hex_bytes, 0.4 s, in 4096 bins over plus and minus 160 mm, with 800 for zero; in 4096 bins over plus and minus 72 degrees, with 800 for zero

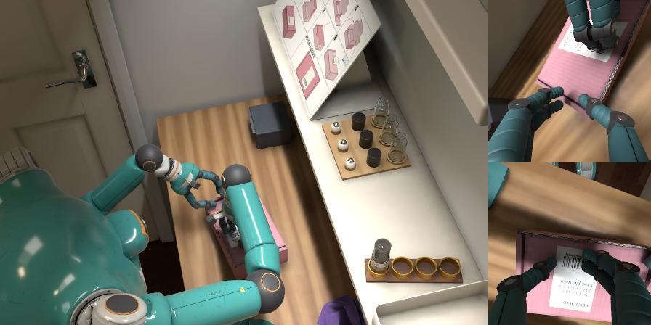R -117 1508 938, -9 99 -6, -55 0 84, 37, tips 0 -28 145, 12 27 147, -12 26 147. L -172 1500 1062, 67 74 -3, -56 48 -68, 22, tips 0 22 147, 12 -17 146, -12 -17 147. Base. Camera 1595, -5 79 62, 100 6 0

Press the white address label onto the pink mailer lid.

7FA8037FB800800800B2B8008008008008008008008008007ED82E83F800800800C388007D77ED800800800800800800800800800
